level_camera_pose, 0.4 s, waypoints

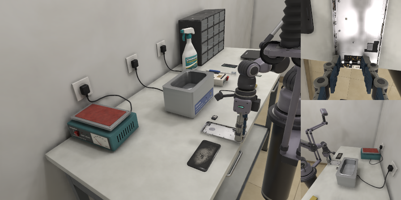R 260 512 617, -7 99 -10, 56 12 82, 36. Camera 536, -6 48 88, 99 13 0
R565628404493599490556512582036

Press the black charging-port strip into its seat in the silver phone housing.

R565628404494599491556511582041
